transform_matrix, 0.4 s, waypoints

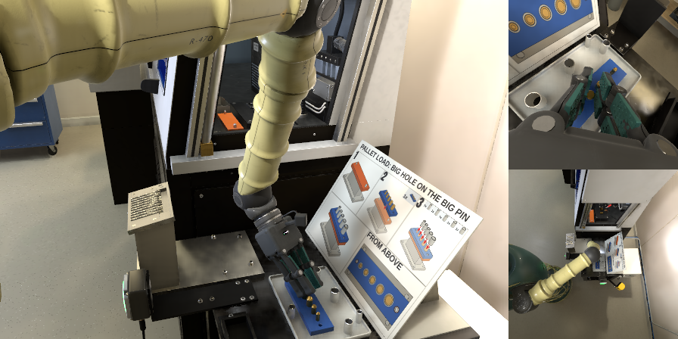R 695 -32 53, 12 -70 -71, -98 -18 1, 15. Camera 205 -518 630, 53 74 -41, 81 -59 0
matrix: 0.131 -0.984 0.123 0.695 -0.696 -0.179 -0.695 -0.032 0.706 0.006 -0.708 0.053; gripper: 0.015

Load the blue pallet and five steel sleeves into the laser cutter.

matrix: -0.146 -0.978 -0.151 0.700 -0.690 0.210 -0.693 -0.020 0.709 0.003 -0.705 0.136; gripper: 0.007
